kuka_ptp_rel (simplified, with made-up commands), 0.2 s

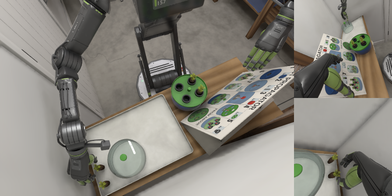R joints 44 51 -33 72 39 -66 33, 591 -483 118, 0 0 -100, 90 -43 0, 39, tips 15 20 124, 24 74 125, 6 73 125, -9 40 66, -21 39 60. L joints 27 79 -24 130 90 -63 -9, 363 248 218, 1 1 -100, -60 80 0, 96, tips 15 12 123, 21 -106 124, 4 -106 125, -13 -107 122, -28 -104 102. Torso joints 465. Base. Camera 654 -213 811, -38 2 -93, 27 96 -9

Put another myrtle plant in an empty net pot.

R: PTP_REL {A1 -0.92, A2 -0.42, A3 -0.09, A4 -0.80, A5 -0.42, A6 1.43, A7 0.10}
R: GRIP(38.5)
